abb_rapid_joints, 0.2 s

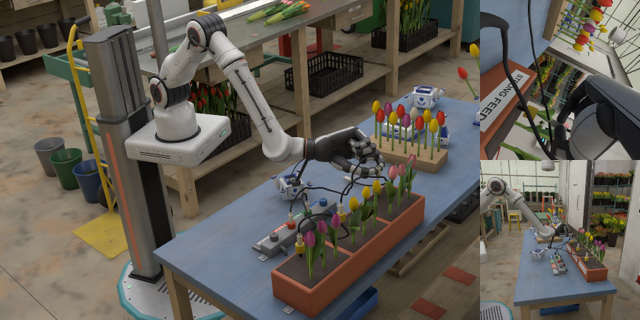R joints 23 42 100 -34 -67 -34, 846 -170 179, 93 -31 -18, 33 94 5, 0, tips 22 53 155, 26 78 158, 9 64 88, -14 62 78, -32 60 71. Torso joints 517. Base. Camera 1178 -1551 997, -43 77 -47, 89 44 -11
MoveAbsJ [23.3,42.0,99.8,-34.1,-66.7,-33.5], vmax, fine, tool0;
g_MoveTo 0.0;
Set_thumb [22.4,53.2,155.3];
Set_index [25.8,78.4,158.0];
Set_middle [9.1,64.2,87.8];
Set_ring [-14.4,62.0,78.1];
Set_little [-32.0,59.8,70.8];
Set_torso [516.7];
Set_base [0.0,0.0,0.0];

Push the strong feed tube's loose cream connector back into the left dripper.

g_MoveTo 0.2;
Set_thumb [26.1,69.0,147.2];
Set_index [28.8,62.8,148.9];
Set_middle [9.1,64.2,88.8];
Set_ring [-14.4,61.0,79.1];
Set_little [-31.3,59.7,70.9];
Set_base [0.0,0.1,0.0];
